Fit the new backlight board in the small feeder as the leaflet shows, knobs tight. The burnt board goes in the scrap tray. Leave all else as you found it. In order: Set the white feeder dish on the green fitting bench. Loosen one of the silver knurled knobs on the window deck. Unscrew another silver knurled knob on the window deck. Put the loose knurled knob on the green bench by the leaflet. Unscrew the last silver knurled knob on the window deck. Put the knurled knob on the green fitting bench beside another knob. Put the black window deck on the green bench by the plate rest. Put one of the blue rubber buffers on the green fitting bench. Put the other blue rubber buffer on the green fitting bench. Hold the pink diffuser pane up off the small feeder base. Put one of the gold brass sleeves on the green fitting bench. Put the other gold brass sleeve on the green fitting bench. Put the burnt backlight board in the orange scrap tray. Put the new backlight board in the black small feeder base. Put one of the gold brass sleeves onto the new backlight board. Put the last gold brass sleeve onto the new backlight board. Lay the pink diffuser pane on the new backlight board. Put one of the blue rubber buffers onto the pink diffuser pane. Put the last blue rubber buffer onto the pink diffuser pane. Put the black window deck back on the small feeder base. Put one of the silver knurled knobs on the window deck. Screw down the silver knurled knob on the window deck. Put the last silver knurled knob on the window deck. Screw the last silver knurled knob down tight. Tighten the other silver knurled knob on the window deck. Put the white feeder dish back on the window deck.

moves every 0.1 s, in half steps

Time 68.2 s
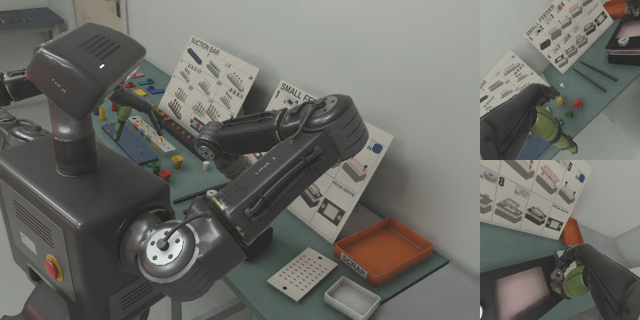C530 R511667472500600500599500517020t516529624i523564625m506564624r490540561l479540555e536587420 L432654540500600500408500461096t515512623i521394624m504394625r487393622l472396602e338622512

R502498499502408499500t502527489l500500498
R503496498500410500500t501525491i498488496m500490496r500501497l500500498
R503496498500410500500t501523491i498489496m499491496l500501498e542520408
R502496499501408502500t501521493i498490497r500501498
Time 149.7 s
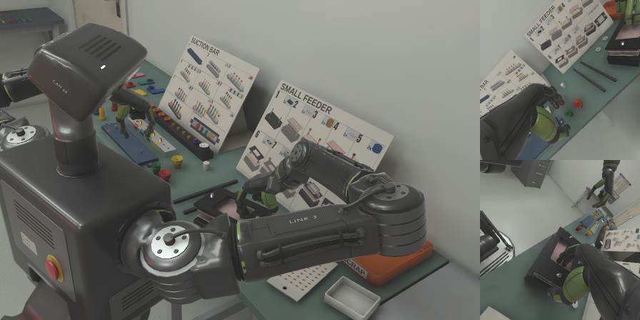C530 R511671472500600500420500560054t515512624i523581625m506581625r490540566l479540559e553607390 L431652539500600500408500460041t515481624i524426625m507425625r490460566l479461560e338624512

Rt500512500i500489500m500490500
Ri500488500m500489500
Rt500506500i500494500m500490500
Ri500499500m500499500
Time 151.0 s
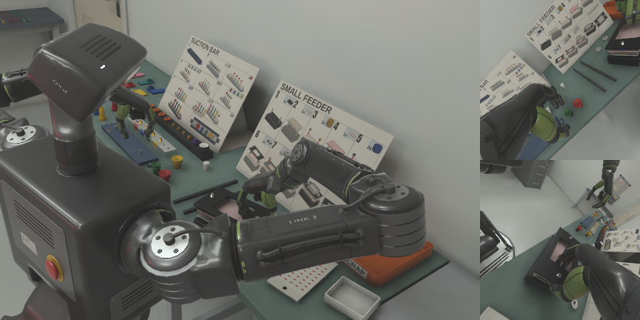C530 R511671472499600500420499560037t515522624i524573626m506573625r491540559l479541553e553607390 L431652539500600500408500460041t515481624i524426625m507425625r490460566l479461560e338624512

R502490496502500503500
R501490497502500503500l500501498 L501496497
hold
Ri498485496r500501499
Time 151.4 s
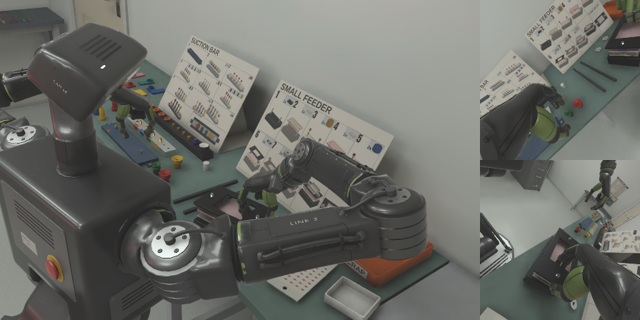C530 R511670472497600501420497560037t515522624i524574626m506574625r490541557l478542551e554607389 L431652539500600500408500460041t515481624i524426625m507425625r490460566l479461560e338624512

R501496497
hold
R501492497r500501499
R501486497503500501500
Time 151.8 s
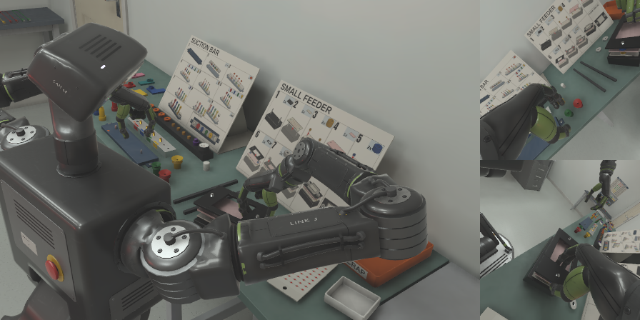C530 R511669472497600501420497560037t515522624i524574626m506574625r490542556l478542551e554607389 L431652539500600500408500460041t515481624i524426625m507425625r490460566l479461560e338624512

R501478497
R501474497
R501476497501500502500
R500478496
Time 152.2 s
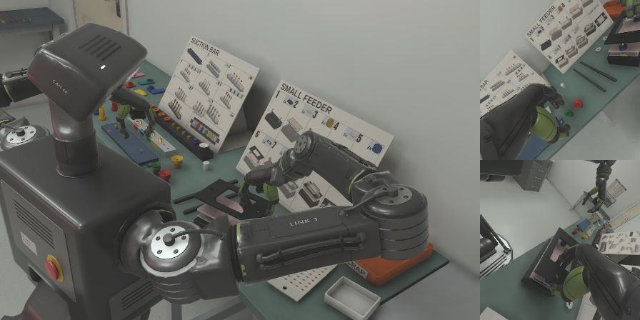C530 R511665472497600502420496560037t515522624i524573625m506574625r490543556l478542551e553606388 L431652539500600500408500460041t515481624i524426625m507425625r490460566l479461560e338624512

R499480498
R499486498501500502500
hold
R501498497501500502500
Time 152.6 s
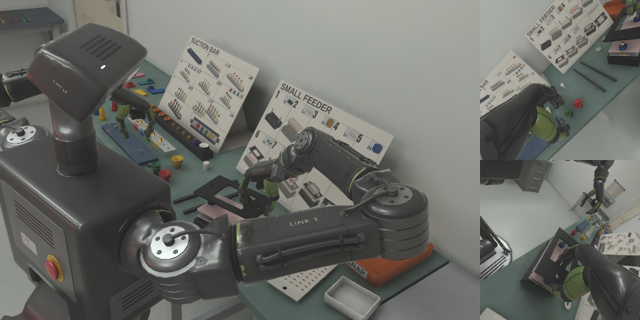C530 R511663472497600502420496560037t515522624i524573625m506574625r490543556l478542551e553606387 L431652539500600500408500460041t515481624i524426625m507425625r490460566l479461560e338624512

hold
R499492498501502502500
R496482500501504502500e496484500
R485476509500516500500
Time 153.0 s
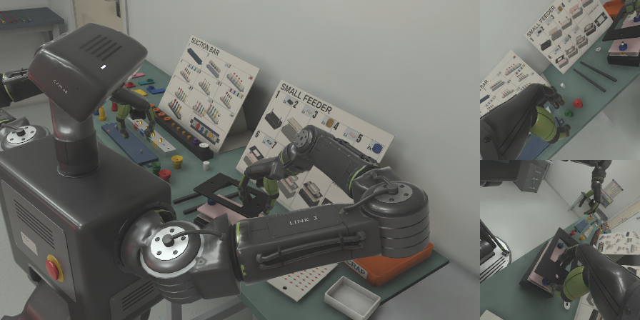C530 R511661473496600503422495562037t515522624i524573625m506574625r490542556l478542551e553604387 L431652539500600500408500460041t515481624i524426625m507425625r490460566l479461560e338624512

R465480527500540500500
R449486539500556500500e470422531
R445492541500556500500e442384547
R449496539500554500500e409356561
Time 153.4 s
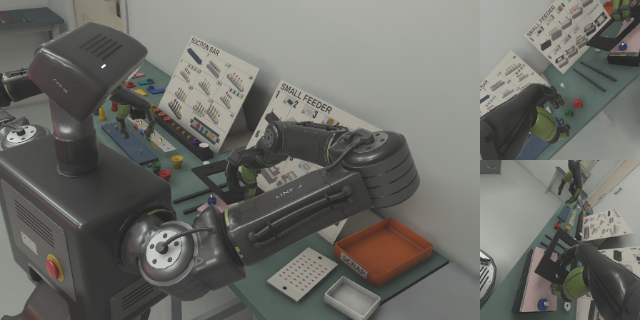C530 R502659480497600503446496584037t515522624i524573625m506574625r490542556l478542551e546588394 L431652539500600500408500460041t515481624i524426625m507425625r490460566l479461560e338624512

R454498536502552499500e372350570
R465496527502542499500e369380562
R479496515502528499500e389422545
R486496511503520501500e400444536
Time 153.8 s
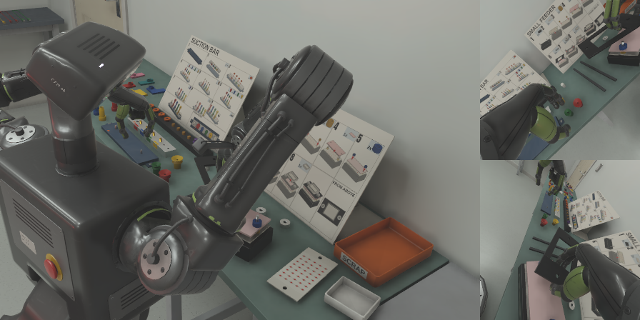C530 R494659486499600503474497596037t515522624i524573625m506574625r490542556l478542551e521563406 L430652539500600500408500460041t515481624i524426625m507425625r490460566l479461560e338624512

R484500508499518503500e411458534
R477508500492516503500e492504521
R485500509499518498500e572548503
R496488521508522497500e569548502
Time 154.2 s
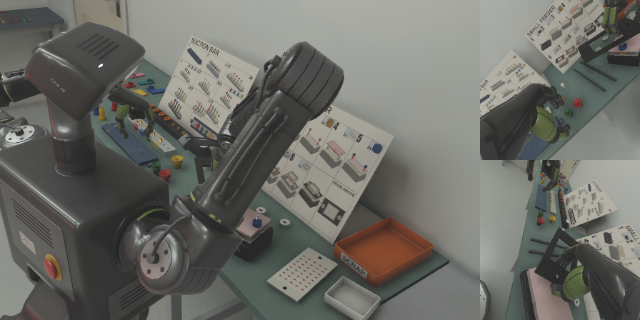C530 R490660489500600502488498599037t515522624i524573625m506574625r490543556l478542551e519563410 L431652539500600500408500460041t515481624i524426625m507425625r490460566l479461560e338624512

R494488520507522500500e526526512
R483494515503520501500e502512522
R474496519500526500500e493514535
R452496537500554500500e476524571
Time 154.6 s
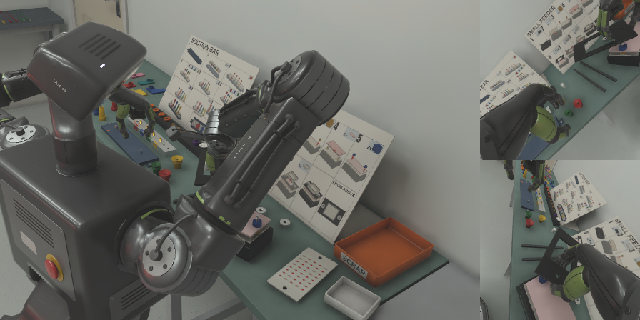C530 R486659494500600503509497600037t515522624i524573625m506574625r490543556l478542551e522568415 L431652539500600500408500460041t515481624i524426625m507425625r490460566l479461560e338623512

R431498556500580500500e433526609
R421502566500590500500e406538626
R420514561500588500500e409566627
R433544548500574500500e429594614
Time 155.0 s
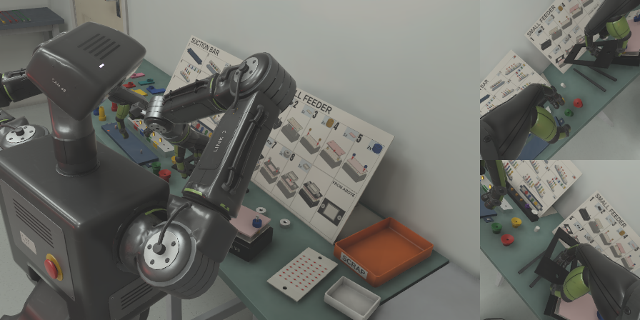C530 R469661508501600502566498575037t515522624i524573625m506574625r490543556l478542551e507577439 L430652539500600500408500460041t515481624i524426625m507425625r490460566l479461560e338624512

R454572533500554500500e450610594
R475588520500534500500e478618570
R487588510500518500500e495614550
R495572503502508499500e505594530
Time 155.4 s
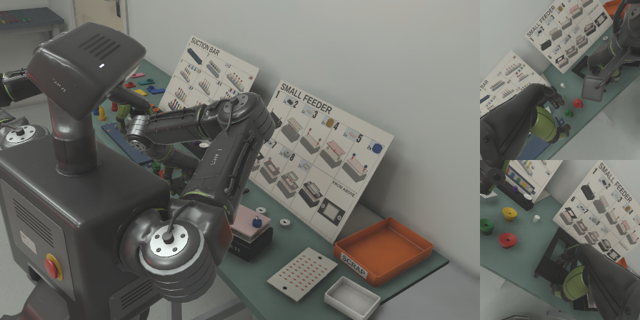C530 R464680512501600500582499558037t515522624i524573625m506574625r490543556l478542551e501601455 L431652539500600500408500460041t515481624i524426625m507425625r490460566l479461560e338624512

R497554499e503568517
R501536497e505548509
R501526497e501534506
R501522497t504525493m499486495e500528504
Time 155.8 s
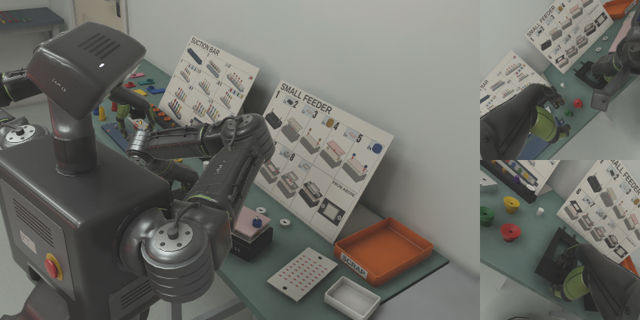C530 R464687512502600501582498557037t515522624i524573625m506574625r490543556l478542551e503613458 L431652539500600500408500460041t515481624i524426625m507425625r490460566l479461560e338623512

R501520497e498524504
R501510497e501518502
Re497506502
hold
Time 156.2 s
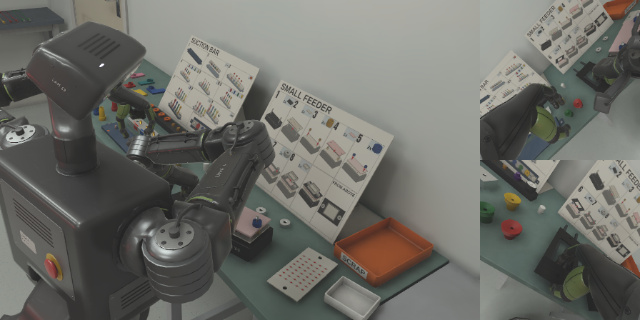C530 R464690512502600501582498558036t516522624i524573625m506573625r490543556l478542551e503616458 L431652539500600500408500460041t515481624i524426625m507425625r490460566l479461560e338623512

hold
Rt501518496i499490498m500491497
Rt500505499i500497499m500497499
Rt500499500i500501500m500501500e503516501
R501498497t500497500i500503500m500503500
Rt500494500i500505500m500505500r500500501
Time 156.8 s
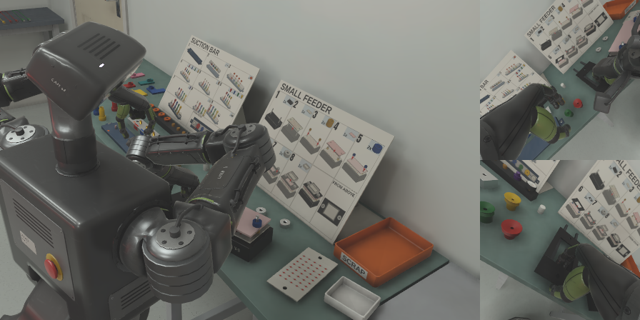C530 R464690512502600501582498557040t516520624i524575625m506575625r490543556l478542551e504618458 L431652539500600500408500460041t515481624i524426625m507425625r490460566l479461560e338623512

R501498497500500500500t500491500i500508500m500509500r500498503l500500503
Rt500493500i500505500m500505500r500498506l500499503
Rt500497500r500499504l501498506
R500494500l500499503
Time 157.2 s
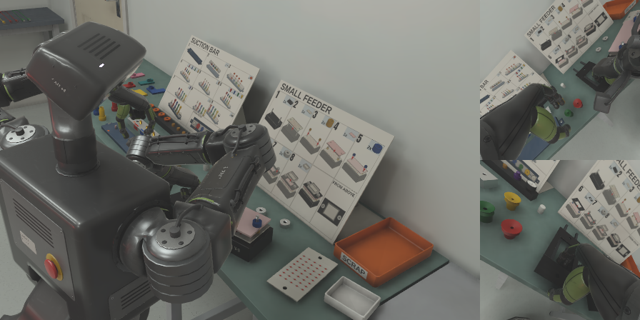C530 R464690512502600501582498558055t516512624i524582625m506582625r490540561l478540555e504618458 L431652539500600500408500460041t515481624i524426625m507425625r490460566l479461560e338623512

R502480499r500500502l500500503e500502500
R501462497l500500502e508508497
R501442497r500500502e514514496
R504424495500498500500r500500502e516508495
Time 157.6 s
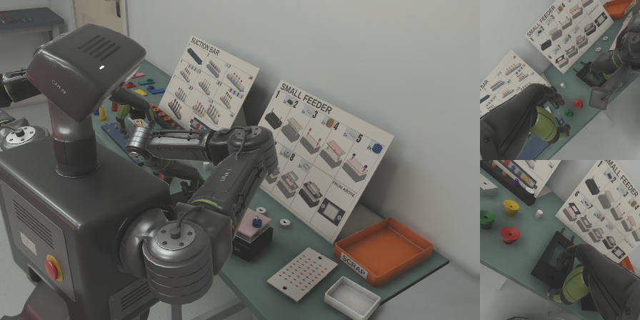C530 R463685512502600501582498557055t515512624i524582625m506582625r490540563l478540558e506619457 L431652539500600500408500460041t515481624i524426625m507425625r490460566l479461560e338624512

R510408489500494500500r500500502l500499501e521474489
R519400481500488500500r500500502e530440479
R539410464500478500500e556436461
R557430448498466501500
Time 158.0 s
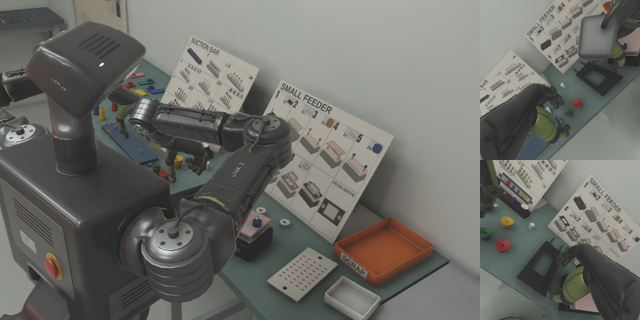C530 R468664508502600501576498565055t516512624i524582625m506582625r490540565l478539559e514610452 L431653539500600500408500460041t515481624i524426625m507425625r490460566l479461560e338623512

R576460437499456503500
R585486429500450500500
R588498425500446500500
R586498426498446501500
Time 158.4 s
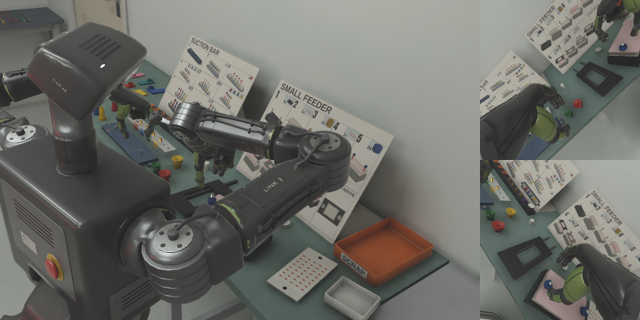C530 R485659494501600501548498588055t516512624i524582625m506582625r490540566l478539559e539610430 L431652539500600500408500460041t515481624i524426625m507425625r490460566l479461560e338624512

R586498426498448501500
R586500426500448500500
R582500431500452500500
R573502439498458501500
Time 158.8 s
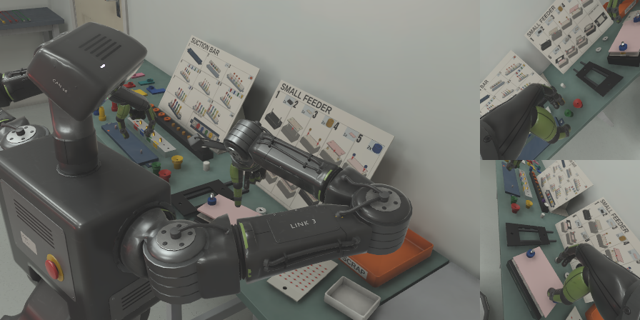C530 R503659478500600501512499599055t516512624i524582625m506582625r490540566l478539559e554617398 L431652539500600500408500460041t515481624i524426625m507425625r490460566l479461560e338624512

R553508456498468501500
R534510472500478500500
R518506487
hold
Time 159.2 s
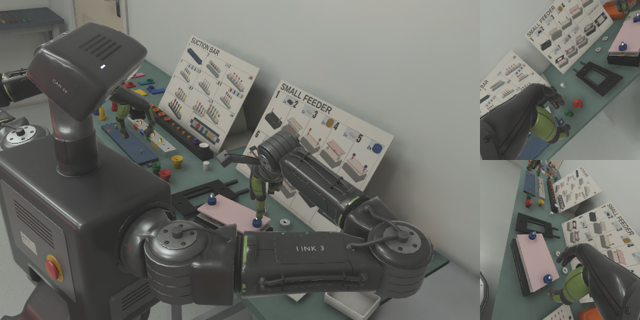C530 R511661472499600501495499600055t516512624i524582625m506582625r490540566l478539559e556620384 L431652539500600500408500460041t515481624i524426625m507425625r490460566l479461560e338624512

hold
hold
R499502498t499501500i500499500m500499500
R499512498t499506500i500493500m500493500
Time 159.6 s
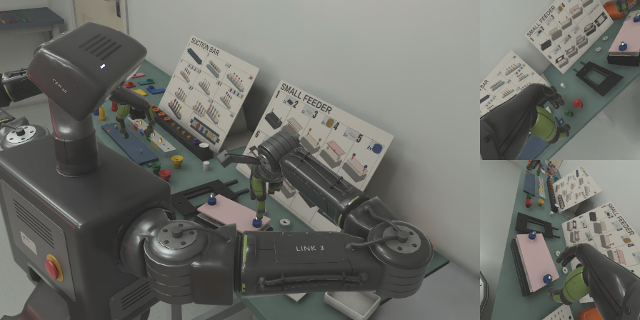C530 R511661472500600501495499600055t515512624i524581625m506582625r490540566l478539559e556620384 L431652539500600500408500460041t515481624i524426625m507425625r490460566l479461560e338624512

R501524497500498500500t500513499i499494500m500494500r500500499
R502536499t500504500i500496500m500497500r500500501
R502542499t500503500i500495500m500495500r500500501
R499538498t500507499i500495499m500496499r499500500l501500500
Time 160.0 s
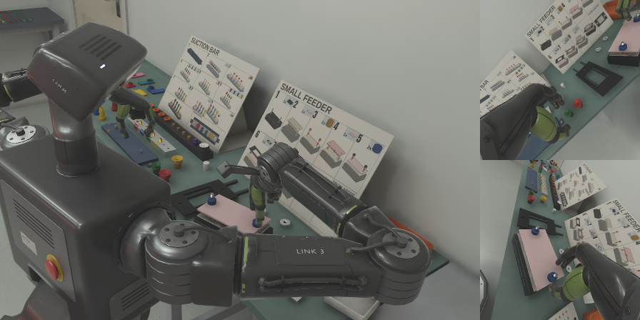C530 R511668472500600500494500600041t515520624i524575625m506575625r490540566l478539559e556624384 L431652539500600500408500460041t515481624i524426625m507425625r490460566l479461560e338624512

R501528497t502528492i499486497m500487496r500500497l501500498
R501514497t501505499i500497499m500497499r500500499l501500500
Rt502515495i499491498m500491498r500500498l500500499
Rt499487503i501506502m500505503r500500502l500500502
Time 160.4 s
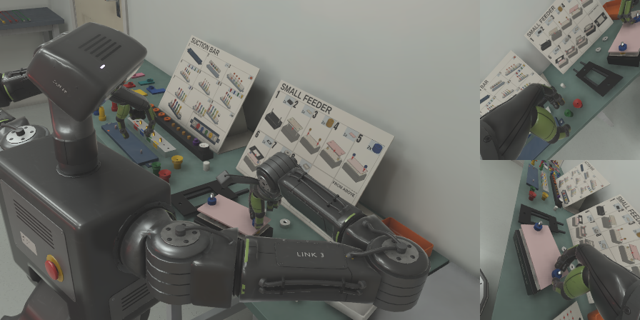C530 R511672471500600500494500600018t516533622i523566624m506566623r490540564l479539558e556626383 L431652539500600500408500460041t515481624i524426625m507425625r490460566l479461560e338624512

Rt499485504
Rt499491503i501505502m500503502l500500501
Rt500506500i500498500m500497500r500500499l500500499
Rt500509499i500495500m500495500r500499500l501500500
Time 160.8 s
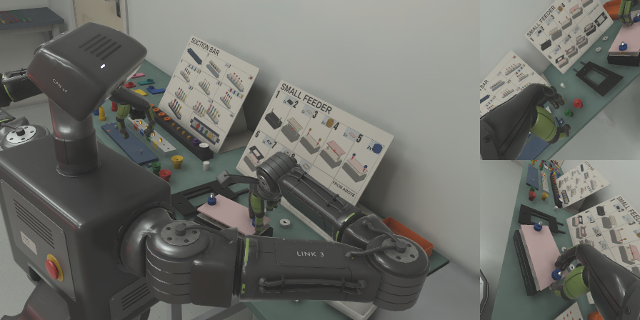C530 R511672472500600500494500600030t515524625i524570626m506569625r490540566l479539559e556626383 L431652539500600500408500460041t515481624i524426625m507425625r490460566l479461560e338624512

Rt500508500i500494500m500495500r500500501
Rt500504500i500495500m500495500r500500501l500500501
Rt500503500i500495500m500495500
Rt500500499i500495500m500495500
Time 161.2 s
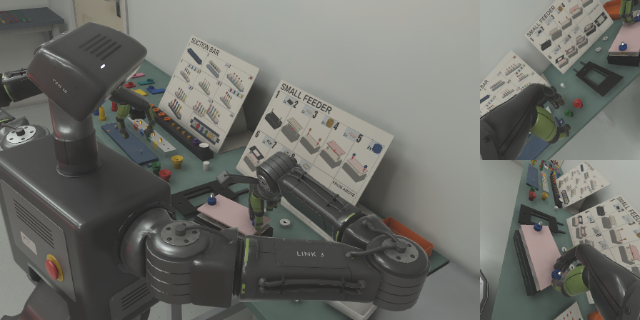C530 R511672472500600500494500600017t515531625i524563625m506563626r490540567l479539560e556626383 L431652539500600500408500460041t515481624i524426625m507425625r490460566l479461560e338624512

Ri500495500m500501500
Ri500494500
Rt500505499i499499499m500497499r500500499l500500499
Rt501509498i499497498m500494498r500500497l501500498
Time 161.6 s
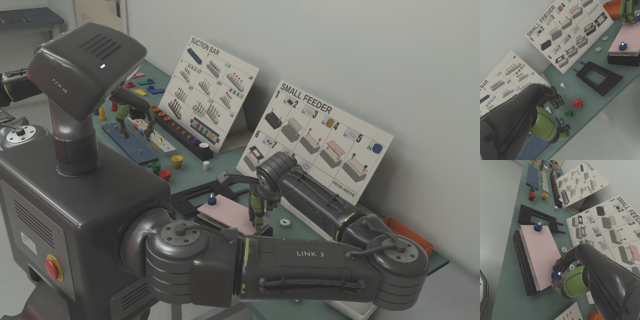C530 R511672472500600501494499600016t515530624i524559626m506563625r490540566l478539560e556626383 L431652539500600500408500460041t515481624i524426625m507425625r490460566l479461560e338624512

Rt501507499i499498499m500495499l501500497
Ri499497499r500500497
Rt501507499i499496499r500500497l500500497
R501494497t501508498m500496498r500500497
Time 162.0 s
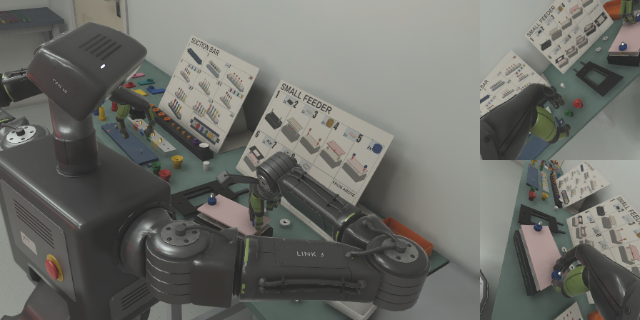C530 R511672472500600500494499600015t515531624i524560625m506561626r490540563l479539556e556626383 L431652539500600500408500460041t515481624i524426625m507425625r490460566l479461560e338624512

R501484497r500500497l501501498e501484502
R501470497r500500497l501501498
R502456499500498500500
R507450500500492500500r500501498l500500498
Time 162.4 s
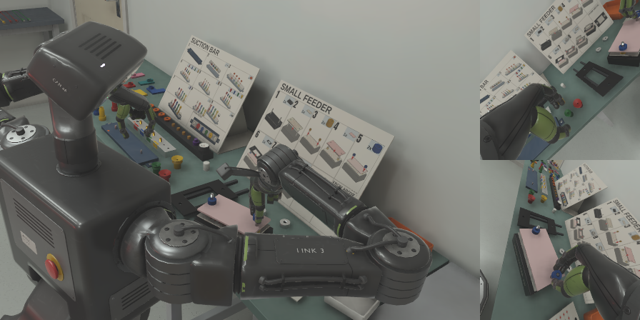C530 R511666472500600500494500600015t515532624i524560626m506562625r490540559l479540554e556623383 L431652539500600500408500460041t515481624i524426625m507425625r490460566l479461560e338623512

R530454510499470498500
R554464523499446498500
R567486529500434500500t500509497i499495498m500495498r499501499l500501499
R571510531501430502500t500510497e500540531
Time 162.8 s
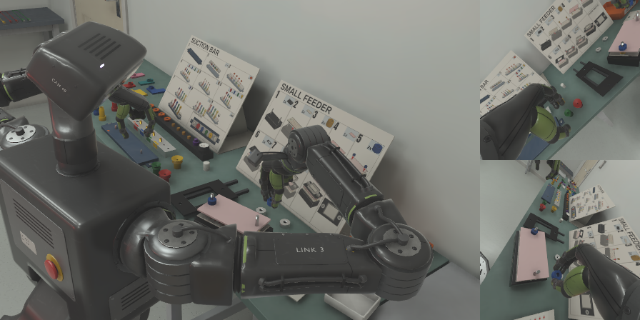C530 R521660476500600499461501592014t515532624i524560625m506561625r490541558l479540552e556622384 L431652539500600500408500460041t515481624i524426625m507425625r490460566l479461560e338623512

R566534527501434502500t501511497i499495498m500494498r500501499e497566544
R550566521503446501500r500501499l500501499e493572542
R533590512502464499500e492558529
R520594506501480497500r500501499e492544514
